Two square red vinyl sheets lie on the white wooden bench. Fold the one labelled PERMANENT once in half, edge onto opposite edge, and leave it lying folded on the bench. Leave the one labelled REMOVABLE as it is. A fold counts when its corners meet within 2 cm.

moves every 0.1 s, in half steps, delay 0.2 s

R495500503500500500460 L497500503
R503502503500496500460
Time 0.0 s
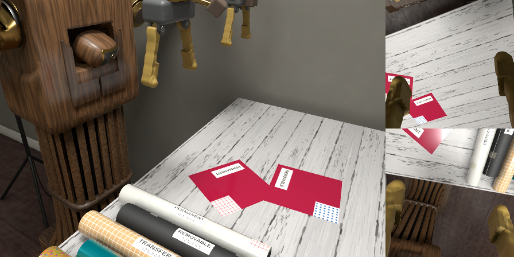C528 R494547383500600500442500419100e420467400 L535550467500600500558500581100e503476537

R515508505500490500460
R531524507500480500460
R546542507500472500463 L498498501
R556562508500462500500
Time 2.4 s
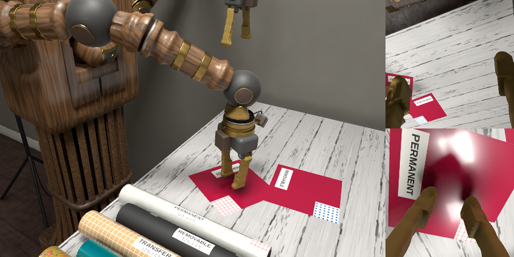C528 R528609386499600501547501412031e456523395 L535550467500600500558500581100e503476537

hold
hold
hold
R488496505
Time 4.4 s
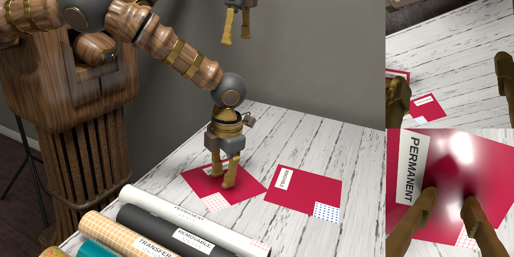C528 R522611390501600500547499412030e454515395 L535550467500600500558500581100e503476537

R493484504500500500540
R495492503500500500540
R495496503498500499531
hold
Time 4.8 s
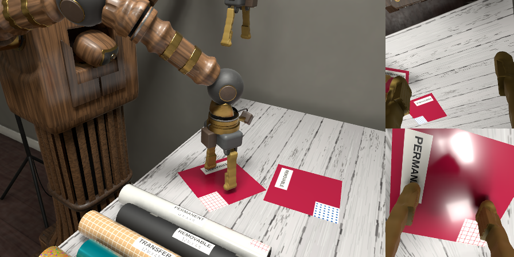C528 R521609391500600500547500412080e453513395 L535550467500600500558500581100e503476537

hold
hold
hold
hold
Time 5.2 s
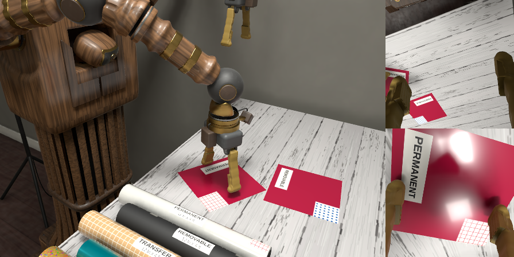C528 R521609391501600499547499412100e453513395 L535550467500600500558500581100e503476537

hold
hold
hold
hold
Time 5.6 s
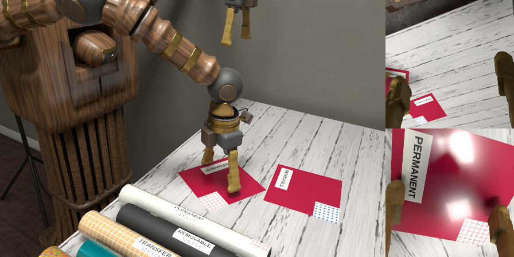C528 R521609391501600499547499412100e453513395 L535550467500600500558500581100e503476537

R498506501502498501500 L497498503500494500460
R500514500 L497498503500486500460
R500518500 L497498503500476500460
R498516499 L498498501500466500468
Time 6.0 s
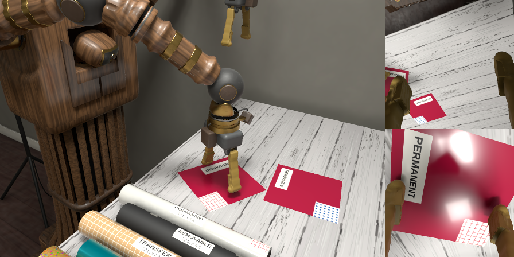C528 R521610391500600500547500412100e454514395 L535550467500600500556500583087e503475537

R496510501 L497498503500458500500
R493504502500500500489 L497498503500452500500
L498498501500450500500
R493500502500500500490 L498500501500450500500e508498461
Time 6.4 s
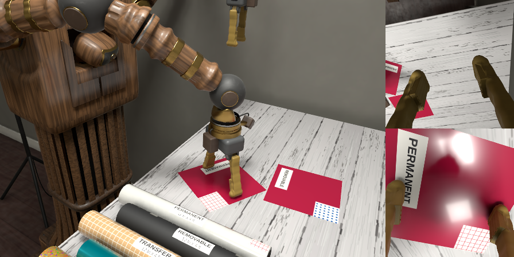C528 R522612390500600500548500412100e454516395 L535550467500600500542500591055e502474536

R493502502500500500490 L498498501501450498500
R493500504500500500490 L497498503501450498500
R493500504500500500490 L497498503500450500500
R493500502500500500490 L498498501500450500500
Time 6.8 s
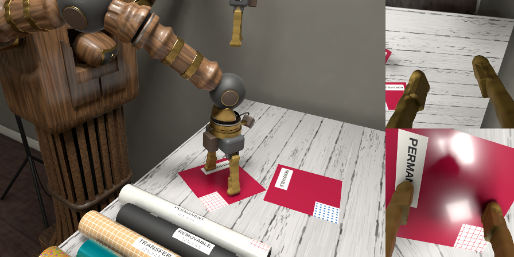C528 R522612390500600500547500412082e454516395 L535550467500600500512500599055e498471533

R493502502500500500490 L498498501500450500500
R493500502500500500490 L498498501500450500500e509500461
R493502502500500500490 L498498501500450500500
R493502504500500500490 L498498501498450499500
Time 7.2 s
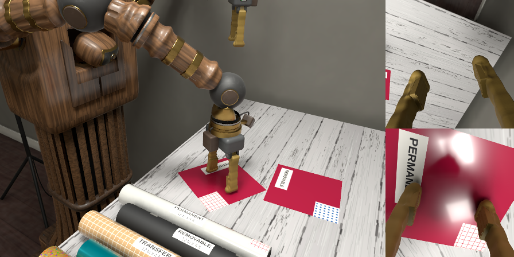C528 R522611390500600500547500412064e454516395 L535550467500600500485500599055e496468531

R493502504500500500490 L499498502498450499500
R493502504500500500490 L497498503500450500500
R493504502500500500490 L497498503500450500500
R493502502500500500490 L498498501500450500500
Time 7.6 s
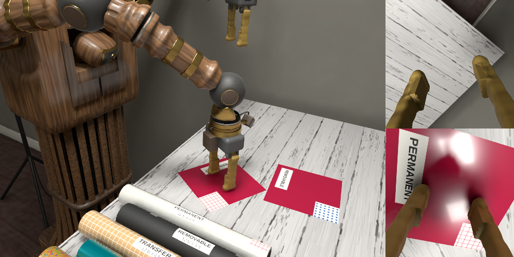C528 R522611390500600500547500412046e454516395 L535550467500600500459500591055e493466529

R493496502500500500490 L498498501500450500500e509502457
R493488504500500500490 L498498501500450500500
R495478503500500500490 L499498502500452500500
R495468503500500500491 L497498503500454500500
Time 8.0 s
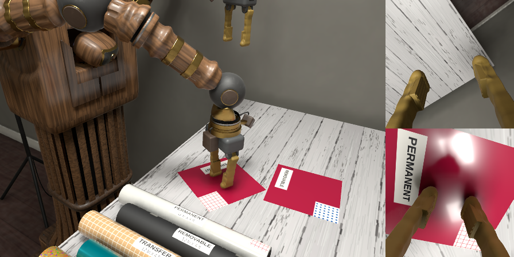C528 R522611390500600500547500412027e454515395 L535550467500600500436500577055e490464526

R495466503 L497498503501464498500
R495468503501498498491 L497498503501472498500
R495474503
R495478503500500500490 L498498501500492500500
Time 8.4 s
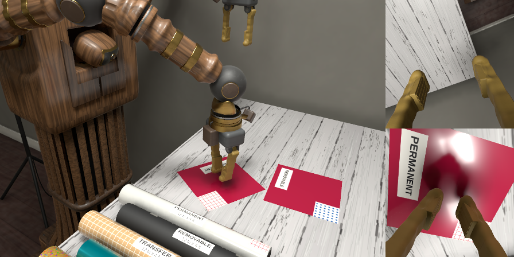C528 R522607390500600500547500412010e453512395 L535550467500600500421500561055e488463523

R495478503500500500500
R495476503
R493480502
hold
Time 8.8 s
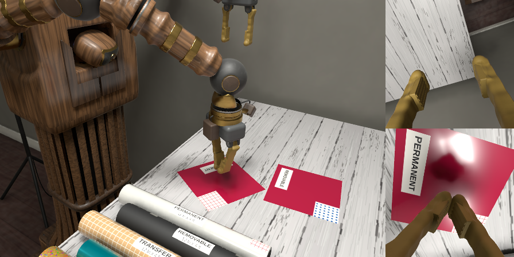C528 R522604390500600501548500412000e452510395 L535550467500600500419500558055e488463522

hold
hold
R495498503
hold
